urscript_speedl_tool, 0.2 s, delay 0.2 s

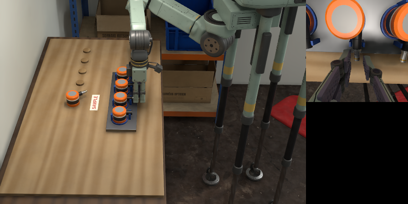R -30 1071 1427, 0 100 0, -3 0 100, 23. Base. Camera 1932, 1 61 79, 100 -2 0

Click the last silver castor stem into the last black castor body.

speedl(in_tool([-0.006, 0.024, -0.062, 0.00, 0.00, 0.00]), a=5)
rq_move(205)
set_base([0.000, 0.000, 0.00])
